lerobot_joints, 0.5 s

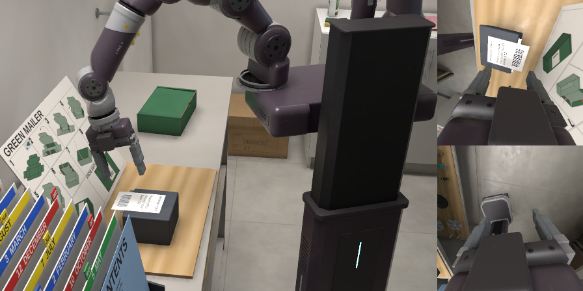R joints 11 15 37 106 1 21 -11, 379 -247 177, 1 0 -100, 0 -100 0, 94. L joints 101 39 22 86 -12 46 65, -47 558 160, -10 -24 -97, 37 89 -26, 77. Torso joints 831. Base. Camera -1249 684 881, 84 -25 -48, -27 -96 2
{"right_j1.pos": 10.7, "right_j2.pos": 15.1, "right_j3.pos": 36.8, "right_j4.pos": 106.2, "right_j5.pos": 0.6, "right_j6.pos": 21.1, "right_j7.pos": -11.2, "right_grip.pos": 100, "left_j1.pos": 101.5, "left_j2.pos": 38.7, "left_j3.pos": 22.1, "left_j4.pos": 86.4, "left_j5.pos": -11.6, "left_j6.pos": 45.9, "left_j7.pos": 65.2, "left_grip.pos": 82, "t1.pos": 831.2, "forward.pos": 0.0, "left.pos": 0.0, "turn_left.pos": 0.0}

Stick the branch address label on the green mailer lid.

{"right_j1.pos": 10.8, "right_j2.pos": 15.2, "right_j3.pos": 36.8, "right_j4.pos": 106.1, "right_j5.pos": 0.7, "right_j6.pos": 21.1, "right_j7.pos": -11.4, "right_grip.pos": 100, "left_j1.pos": 103.3, "left_j2.pos": 46.6, "left_j3.pos": 24.8, "left_j4.pos": 82.5, "left_j5.pos": -14.0, "left_j6.pos": 39.3, "left_j7.pos": 65.7, "left_grip.pos": 82, "t1.pos": 831.2, "forward.pos": 0.0, "left.pos": 0.1, "turn_left.pos": 0.0}
